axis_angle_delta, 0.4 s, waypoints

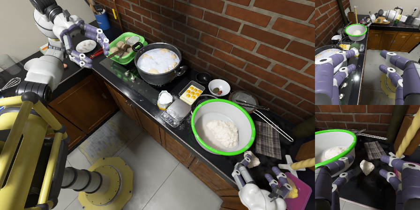R 1091 -128 91, 53 72 -46, 81 -59 0, 91, tips 29 -59 234, 29 58 234, -29 58 234, -29 -59 235. L 379 470 397, 58 -58 -57, -71 -71 0, 90, tips 30 58 234, 29 -57 234, -29 -58 234, -29 58 234. Camera 647 -190 892, 1 53 -85, 99 -13 -7

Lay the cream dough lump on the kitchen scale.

right position: 3.4 4.8 -5.4; rotation: 0.65 -0.46 0.60 3.9; gripper: 9.1; thumb: 0.0 0.1 0.1; index: 0.0 0.0 0.0; middle: 0.0 0.0 0.0; ring: 0.0 0.1 0.0
left position: 0.1 0.0 0.0; rotation: -0.65 -0.20 -0.74 0.1; gripper: 9.0; thumb: 0.0 0.0 0.0; index: 0.0 -0.1 0.0; middle: 0.0 0.0 0.0; ring: 0.0 0.0 0.0
